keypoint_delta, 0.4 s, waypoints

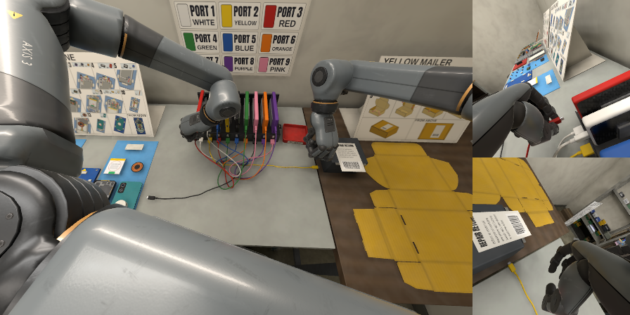R 238 461 316, -20 98 5, 31 11 -94, 8, tips 17 29 107, 25 64 109, 6 44 75, -13 40 66. L -143 488 404, -5 99 16, 100 4 9, 0, tips 16 -39 123, 24 -56 125, 6 -50 123, -14 -43 56. Base. Head 18 58. Camera 577, 0 84 54, 100 0 0

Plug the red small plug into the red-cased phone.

R504527508561509485543502491t500499500i500500500m500500500r500500499 L500500500501500500501500500t504478491i499515494m500508496r500500501 B500500500 E500500
